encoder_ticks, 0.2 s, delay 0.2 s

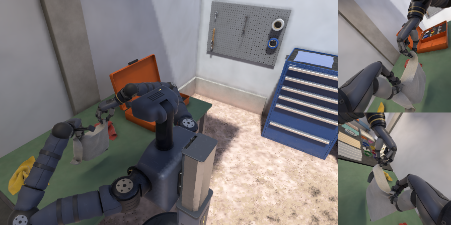R joints 102 44 -68 122 83 -65 37, 453 -26 1087, 20 23 -95, 62 72 30, 0, tips 16 41 122, 24 55 124, 6 54 124, -10 43 56, -22 42 51. L joints 93 57 -54 124 90 -71 27, 453 117 1098, 22 -22 -95, -66 68 -31, 1, tips 14 -33 125, 24 -48 125, 6 -51 126, -10 -43 56, -22 -42 51. Torso joints 567. Base. Camera -342 559 1803, 45 -68 -58, -83 -55 1
3206,2548,1277,3438,2995,1311,2468,0,16,41,122,24,55,124,6,54,124,-10,43,56,-22,42,51,3101,2692,1437,3461,3069,1245,2350,1,14,-33,125,24,-48,125,6,-51,126,-10,-43,56,-22,-42,51,567,0,0,2048

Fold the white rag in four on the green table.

3203,2546,1275,3429,2995,1314,2459,0,16,43,121,23,54,124,6,52,123,-11,43,56,-21,41,51,3099,2686,1434,3450,3066,1246,2343,0,16,-47,121,22,-43,123,6,-46,123,-11,-42,56,-21,-41,51,567,0,0,2048
